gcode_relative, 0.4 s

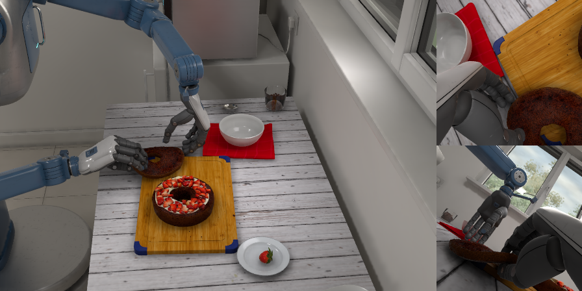R 484 -191 47, 83 12 -55, 54 8 83, 13, tips 21 48 177, 30 83 178, 6 83 178, -18 80 173, -40 84 155. L 612 -106 55, -59 -3 -80, -80 -3 59, 59, tips 22 -27 177, 30 -107 178, 6 -107 178, -17 -107 173, -39 -110 155. Camera 568 -1673 1145, 10 81 -57, 99 -11 1

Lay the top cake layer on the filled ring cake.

T1 G91 G1 X-3.2 Y0.6 Z-0.5 A0.2 B-0.8 C5.3 S0.0
T1 M100 (thumb) 0.5 2.2 -0.4
T1 M100 (index) 0.0 -1.9 0.0
T1 M100 (ring) 0.0 -1.5 0.0
T1 M100 (little) 0.0 -1.4 0.0
T2 G91 G1 X-1.2 Y0.6 Z-9.7 A0.0 B0.0 C0.0 S58.7
T2 M100 (middle) -0.3 1.0 -0.1
